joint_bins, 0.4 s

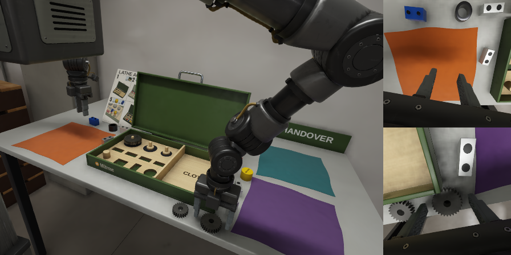R joints 30 74 -106 113 -18 -36 114, 160 -453 25, 0 0 -100, -16 -99 0, 81. L joints 62 25 -87 96 -83 -26 135, 453 172 131, 0 0 -100, -41 -91 0, 41. Torso joints 946. Base. Camera -266 -445 491, 89 16 -42, 22 -97 10

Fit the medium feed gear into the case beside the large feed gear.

125 124 128 121 132 130 126 187 128 128 128 128 128 128 128 95 128 128 128 128
